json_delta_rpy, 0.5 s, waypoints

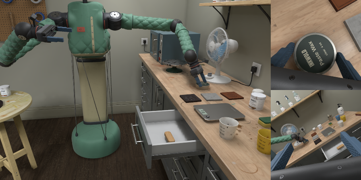R 885 -38 1316, 21 97 -7, 93 -23 -28, 110. L 698 819 948, 35 38 -86, 74 -67 0, 95. Camera 1958 157 1433, -92 13 -37, 14 99 0

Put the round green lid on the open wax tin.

{"right": {"position": {"x": -0.3, "y": 0.0, "z": 0.2}, "rotation": {"roll": 0.0, "pitch": -0.1, "yaw": 0.0}}, "left": {"position": {"x": -0.3, "y": 0.2, "z": -1.4}, "rotation": {"roll": 0.0, "pitch": -0.1, "yaw": 0.0}, "grip": 0.97}}
